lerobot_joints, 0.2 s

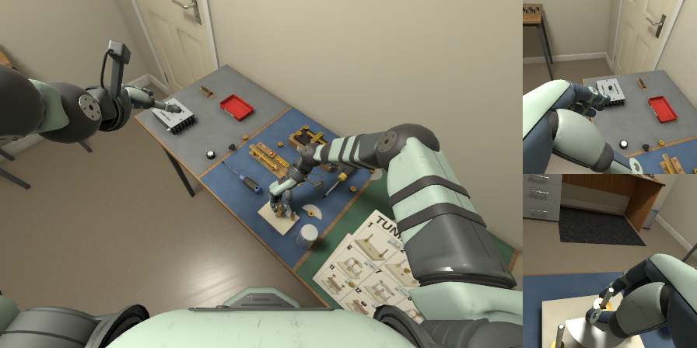R joints 90 9 23 66 -21 -55 -73, 417 -57 62, -51 -2 -86, -8 100 2, 7, tips 14 26 105, 13 53 106, 6 38 55, -8 36 49. L joints 156 51 51 136 63 13 62, 485 198 433, 51 -58 -63, -62 -76 19, 81, tips 13 10 103, 18 -89 104, 3 -89 105, -11 -90 102. Torso joints 830. Base. Head 0 58. Camera 124 1 747, 53 0 -85, 0 -100 0
{"right_j1.pos": 89.6, "right_j2.pos": 8.8, "right_j3.pos": 22.6, "right_j4.pos": 66.3, "right_j5.pos": -20.9, "right_j6.pos": -54.7, "right_j7.pos": -73.0, "right_grip.pos": 9, "right_thumb_x.pos": 14.1, "right_thumb_y.pos": 25.6, "right_thumb_z.pos": 104.7, "right_index_x.pos": 12.7, "right_index_y.pos": 52.7, "right_index_z.pos": 105.8, "right_middle_x.pos": 5.6, "right_middle_y.pos": 37.5, "right_middle_z.pos": 55.2, "right_ring_x.pos": -8.2, "right_ring_y.pos": 35.5, "right_ring_z.pos": 49.1, "left_j1.pos": 155.8, "left_j2.pos": 50.9, "left_j3.pos": 51.3, "left_j4.pos": 135.9, "left_j5.pos": 63.4, "left_j6.pos": 12.8, "left_j7.pos": 61.8, "left_grip.pos": 100, "left_thumb_x.pos": 12.6, "left_thumb_y.pos": 10.3, "left_thumb_z.pos": 103.3, "left_index_x.pos": 17.8, "left_index_y.pos": -89.0, "left_index_z.pos": 104.3, "left_middle_x.pos": 3.4, "left_middle_y.pos": -89.5, "left_middle_z.pos": 105.3, "left_ring_x.pos": -10.6, "left_ring_y.pos": -90.1, "left_ring_z.pos": 102.1, "t1.pos": 830.2, "forward.pos": 0.0, "left.pos": 0.0, "turn_left.pos": 0.0, "pan.pos": 0.0, "tilt.pos": 58.1}

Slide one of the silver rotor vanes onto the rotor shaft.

{"right_j1.pos": 86.8, "right_j2.pos": 8.3, "right_j3.pos": 22.5, "right_j4.pos": 63.4, "right_j5.pos": -21.2, "right_j6.pos": -54.6, "right_j7.pos": -73.7, "right_grip.pos": 0, "right_thumb_x.pos": 14.0, "right_thumb_y.pos": 31.4, "right_thumb_z.pos": 103.1, "right_index_x.pos": 13.4, "right_index_y.pos": 46.3, "right_index_z.pos": 104.0, "right_middle_x.pos": 5.5, "right_middle_y.pos": 37.8, "right_middle_z.pos": 54.8, "right_ring_x.pos": -8.2, "right_ring_y.pos": 35.6, "right_ring_z.pos": 49.2, "left_j1.pos": 155.8, "left_j2.pos": 50.8, "left_j3.pos": 51.3, "left_j4.pos": 135.8, "left_j5.pos": 63.4, "left_j6.pos": 12.8, "left_j7.pos": 61.7, "left_grip.pos": 100, "left_thumb_x.pos": 12.6, "left_thumb_y.pos": 10.3, "left_thumb_z.pos": 103.3, "left_index_x.pos": 17.8, "left_index_y.pos": -89.0, "left_index_z.pos": 104.3, "left_middle_x.pos": 3.4, "left_middle_y.pos": -89.5, "left_middle_z.pos": 105.3, "left_ring_x.pos": -10.6, "left_ring_y.pos": -90.1, "left_ring_z.pos": 102.1, "t1.pos": 830.2, "forward.pos": 0.0, "left.pos": 0.0, "turn_left.pos": 0.0, "pan.pos": -0.1, "tilt.pos": 57.9}
